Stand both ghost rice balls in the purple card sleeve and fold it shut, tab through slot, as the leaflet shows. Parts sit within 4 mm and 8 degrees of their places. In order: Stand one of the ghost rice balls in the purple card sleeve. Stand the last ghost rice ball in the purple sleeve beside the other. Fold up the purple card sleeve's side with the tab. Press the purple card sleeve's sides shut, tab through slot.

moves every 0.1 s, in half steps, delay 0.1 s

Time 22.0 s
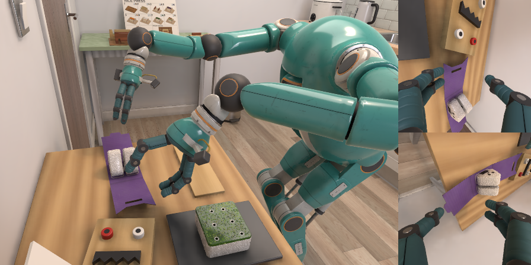C529 R449591429484581443513445418076t500453645i512546647m488546647e512558512 L478590361434572480431431480076t500547645i512454647m488454647e585548342

R502530496
R502540494
R503540492
R505536488
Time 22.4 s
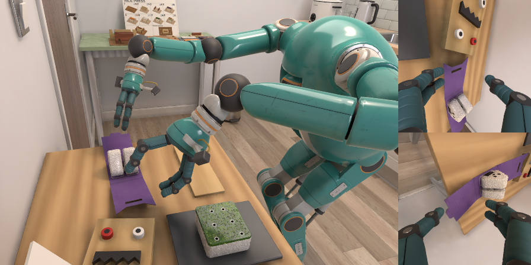C529 R449598428484581443513445418076t500453645i512546647m488546647e513561512 L478590361434572480431431480076t500547645i512454647m488454647e585548342

R507524480
R508508474
R508492472
R506472474502508500500
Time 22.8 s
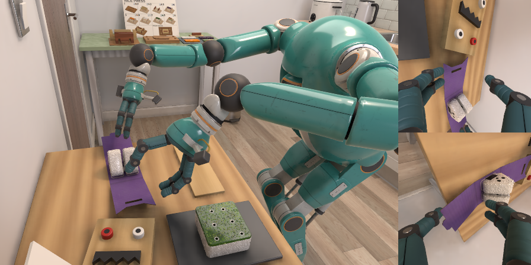C529 R451602424484581443513445418076t500453645i512546647m488546647e514562508 L478590361434572480431431480076t500547645i512454647m488454647e585548342

R504458476502518500500
R506456474502524500500
R506460472500524498500
R506464468498524498500
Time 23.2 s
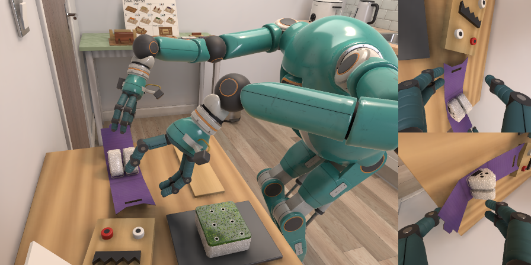C529 R452594419477582447502446416076t500452645i512546647m488546647e515558504 L478590361434572480431431480076t500547645i512454647m488454647e585548342

R508468464496526498500 L500502500
R510472463494526498500 L498512500
R510478463492524497500 L498524500
R510484463488522497500 L496534500
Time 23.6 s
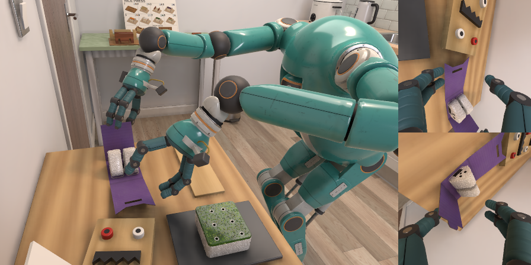C529 R453587411469580449485443419076t500452645i512546647m488546647e518553498 L478592361434572480431431480076t500547645i512454647m488454647e585549342

R510490465486522499500 L494536500
R510494467484520501500e502510502 L492534499
R512500469482518501500 L488528501
R512504473484514501500 L478514501
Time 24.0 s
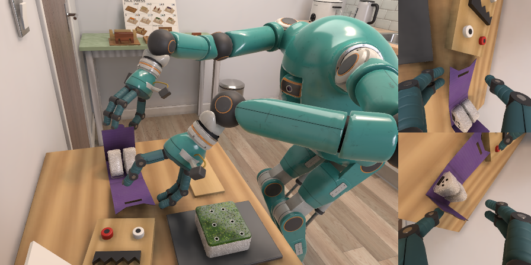C529 R455585403461575446473435429076t500452645i512546647m488546647e520553495 L477599361434572480431431480076t500547645i512454647m488454647e584553343

R512508475486510499500 L472504502
R510506477492506499500 L476500500
R507508480 L482500501
R505504488 L490500501
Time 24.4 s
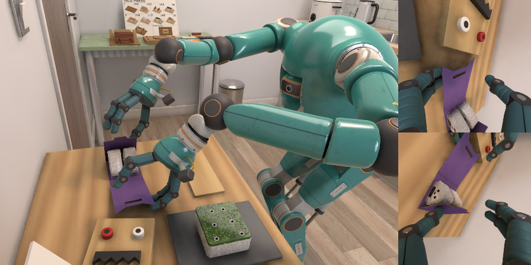C529 R457586397457570443469429436076t500452645i512546647m488546647e521556494 L471600362434572480431431480076t500547645i512454647m488454647e579558344

hold
hold
L500500500
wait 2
L494486502502502500500
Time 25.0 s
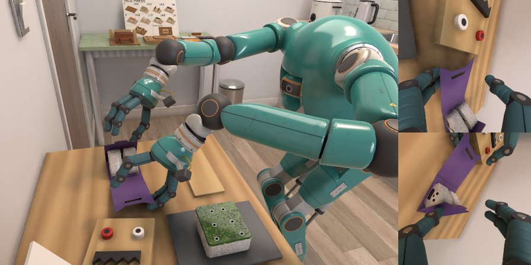C529 R458586397457570443469430436076t500452645i512546647m488546647e521556493 L471600362434572480431431480076t500547645i512454647m488454647e578558345

L490474505504508498500
L485470509510514495500
R500500502 L485470513517516491500
L483472515519516489500
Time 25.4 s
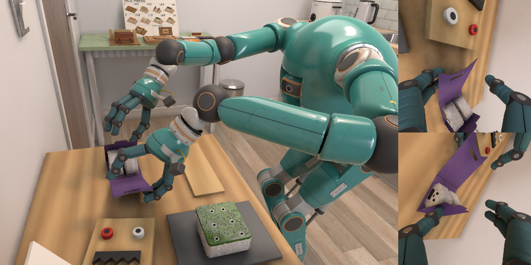C529 R458586397457570443469429436076t500453645i512546647m488546647e521556493 L468595363435575489427434481076t500547645i512454647m488454647e577557345

L481474519519516489500
L481478523521516489500
L480480525521514487500
L478484527521510485500
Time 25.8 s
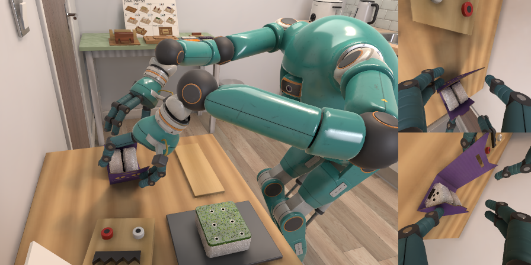C529 R458586397457570443469430436076t500453645i512546647m488546647e521556494 L465590368441580508420443481076t500547645i512454647m488454647e572556347

L478490531521508485500
L476496535523504483500
L476500535523502483500
L478506535521500485500
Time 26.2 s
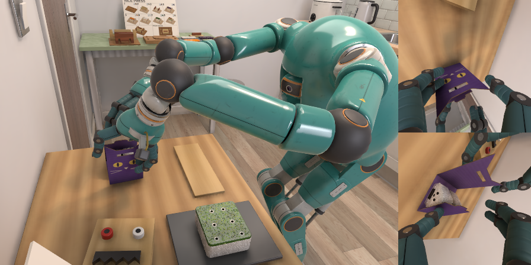C529 R458586397457570443469430436076t500453645i512546647m488546647e521556494 L460588376452584525413457477076t500547645i512454647m488454647e561558353

L480510533519496485500
L484512527517496487500
L489512521513496489500
L493510516506496492500
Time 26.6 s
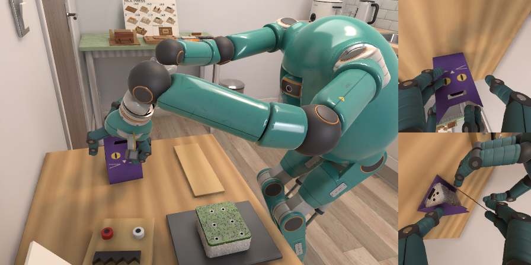C529 R458586397457570443469430436076t500453645i512546647m488546647e521556494 L456590382460585536409470470076t500547645i512454647m488454647e552559359

L493508514504498496500
L495506510
L495502508
R500498502 L498500506
